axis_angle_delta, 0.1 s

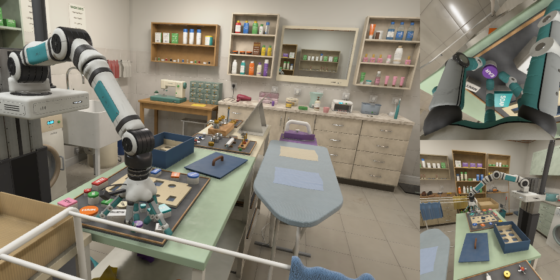R 686 -234 34, 0 0 -100, -7 100 0, 38, tips 0 -27 147, 111 -36 131, 15 22 147, -15 22 147, -111 -36 131. Base. Camera 1086 -906 519, -27 92 -27, 95 30 7

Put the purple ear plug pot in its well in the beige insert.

gripper: 3.4; thumb: 0.0 0.3 0.0; index: 0.3 -0.1 -0.3; middle: -0.2 -0.3 0.0; ring: 0.2 -0.3 0.0; little: -0.3 -0.1 -0.3
base: 0.0 0.0 0.0
